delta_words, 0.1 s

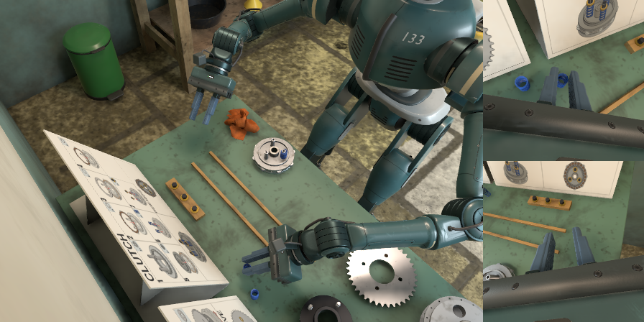R -108 772 692, -34 59 -73, -91 0 42, 28. L 17 850 324, -77 63 -2, -3 0 100, 17. Base. Camera 889, 0 81 58, 100 0 0

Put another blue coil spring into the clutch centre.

R right 0 L right 7 up 23 away 31 cw 3 close 17
